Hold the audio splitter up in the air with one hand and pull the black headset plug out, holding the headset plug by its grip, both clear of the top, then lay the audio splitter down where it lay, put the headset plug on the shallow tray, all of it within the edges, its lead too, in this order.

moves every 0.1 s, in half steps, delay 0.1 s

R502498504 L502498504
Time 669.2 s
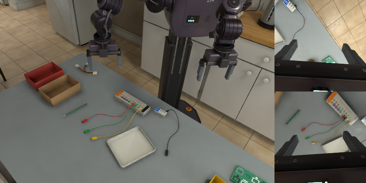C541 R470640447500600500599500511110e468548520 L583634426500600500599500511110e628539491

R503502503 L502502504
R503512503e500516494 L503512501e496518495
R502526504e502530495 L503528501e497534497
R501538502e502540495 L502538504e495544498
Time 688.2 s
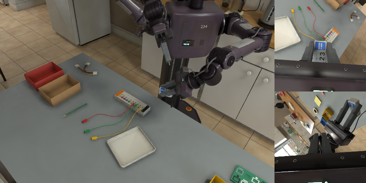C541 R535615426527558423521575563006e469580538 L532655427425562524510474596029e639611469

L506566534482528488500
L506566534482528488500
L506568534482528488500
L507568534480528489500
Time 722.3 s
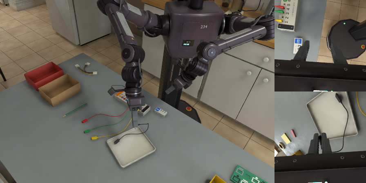C541 R505675395508587451487550586006e475585496 L549679459460587530560500580052e645598473

hold
hold
hold
hold
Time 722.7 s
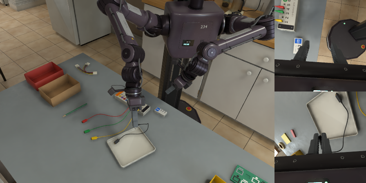C541 R505675395508587451487550586006e475585496 L549679459460587530560500580052e645598473

hold
hold
hold
hold
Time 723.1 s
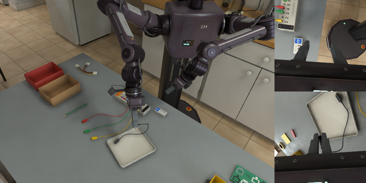C541 R505675395508587451487550586006e475585496 L549679459460587530560500580052e645598473

hold
hold
hold
hold
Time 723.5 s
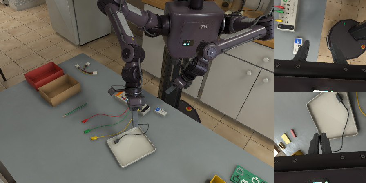C541 R505675395508587451487550586006e475585496 L549679459460587530560500580052e645598473

hold
hold
hold
hold
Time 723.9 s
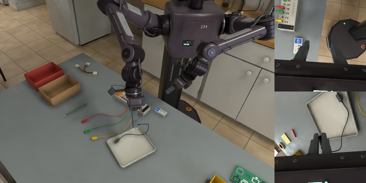C541 R505675395508587451487550586006e475585496 L549679459460587530560500580052e645598473

hold
hold
hold
hold
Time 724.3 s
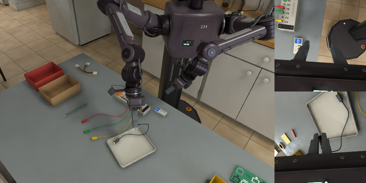C541 R505675395508587451487550586006e475585496 L549679459460587530560500580052e645598473

hold
R497504497
R490512491
R480520482
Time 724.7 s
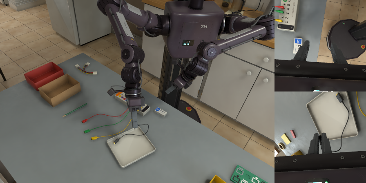C541 R504676395508587451487550586006e475585495 L549678459460587530560500580052e645598473

R470526475
R467530472499502503500
R468532474
R471534477
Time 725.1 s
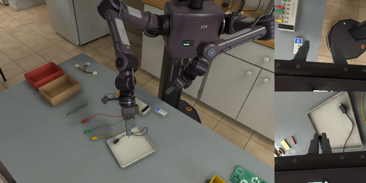C541 R497683389507587451487550586006e476588491 L549679459460587530560500580052e645598473

R469534478
R470534480
R473534481
R476532484
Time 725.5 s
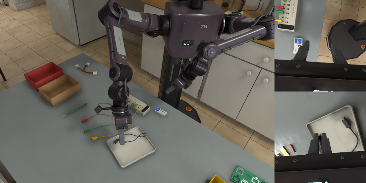C541 R491691383507587451487550586006e477593486 L549679459460587530560500580052e645598473

R480530489
R486522493
R490514497
R496506500
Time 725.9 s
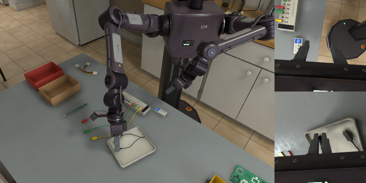C541 R486697380507587451487550586006e477598482 L549679459460587530560500580052e645598473

hold
hold
R502502504
R502506504
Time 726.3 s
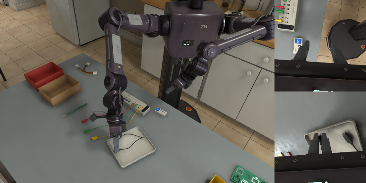C541 R486698380507587451487550586006e477599481 L549678459460587530560500580052e645598473

R501508502
R501508502500500500512
R503504501
hold
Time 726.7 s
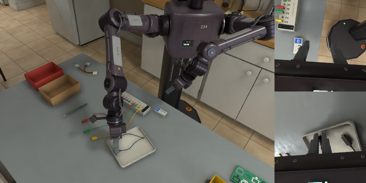C541 R486701380507587451487550586006e477600480 L549679459460587530560500580052e645598473

hold
hold
hold
hold
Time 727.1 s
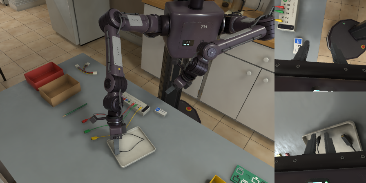C541 R486701380507587451487550586018e477600480 L549679459460587530560500580052e645598473

hold
hold
hold
R501490508
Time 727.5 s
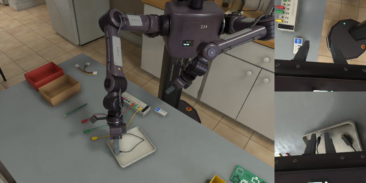C541 R486701380507587451487550586018e477600480 L549679459460587530560500580052e645598473

R499478513
R501462519
R506446526
R514428524
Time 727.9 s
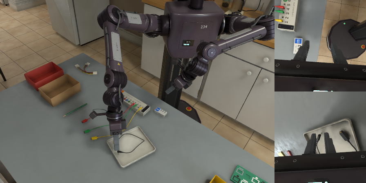C541 R486695383507587451487550586018e476597483 L549679459460587530560500580052e645598473

R522418521
R525414520
R527414517e512460523
R521432513
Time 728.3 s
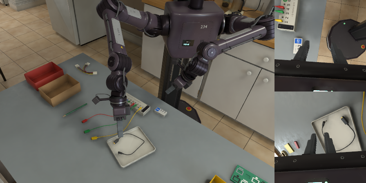C541 R490677387507586450487550585018e474589491 L549678459460587530560500580052e645598473

R515454509
R509478505
R503492503
hold
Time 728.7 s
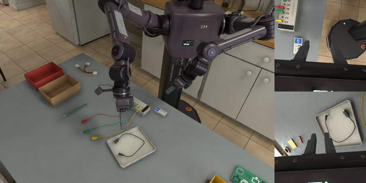C541 R493669388507587451487550586018e476584495 L549678459460587530560500580052e645598473

hold
hold
hold
hold
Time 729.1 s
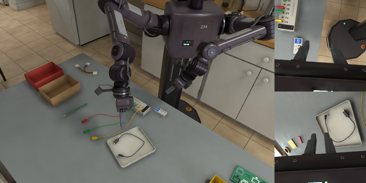C541 R493669388507587451487550586018e476584495 L549679459460587530560500580052e645598473

hold
hold
hold
hold
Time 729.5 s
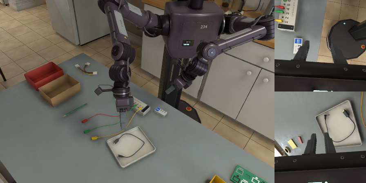C541 R493669388507587451487550586018e476584495 L549679459460587530560500580052e645598473

hold
hold
hold
hold
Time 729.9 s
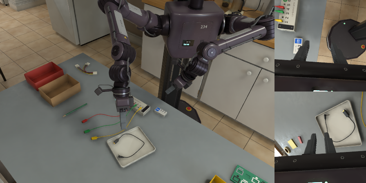C541 R493669388507587451487550586018e476584495 L549678459460587530560500580052e645598473

hold
hold
hold
hold
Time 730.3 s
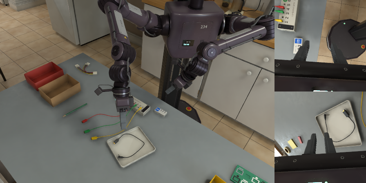C541 R493669388507587451487550586018e476584495 L549679459460587530560500580052e645598473

hold
hold
hold
hold
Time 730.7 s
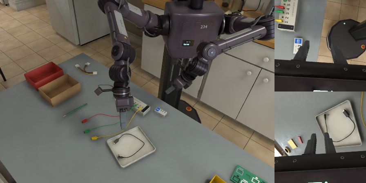C541 R493669388507587451487550586018e476584495 L549679459460587530560500580052e645598473

hold
hold
hold
hold
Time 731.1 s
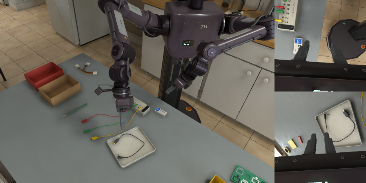C541 R493669388507587451487550586018e476584495 L549679459460587530560500580052e645598473

hold
hold
hold
hold
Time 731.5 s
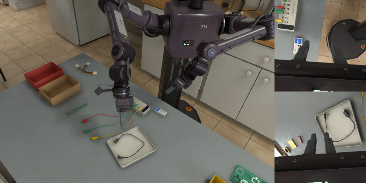C541 R493669388507587451487550586018e476584495 L549679459460587530560500580052e645598473

hold
hold
hold
hold
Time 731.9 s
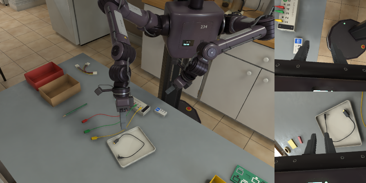C541 R493669388507587451487550586018e476584495 L549679459460587530560500580052e645598473

hold
hold
hold
hold
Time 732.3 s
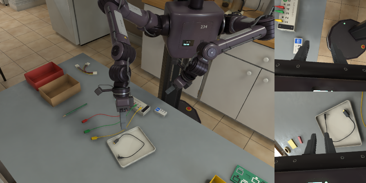C541 R493669388507587451487550586018e476584495 L549679459460587530560500580052e645598473

hold
hold
hold
hold
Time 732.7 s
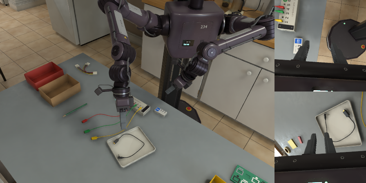C541 R493669388507587451487550586018e476584495 L549679459460587530560500580052e645598473

done
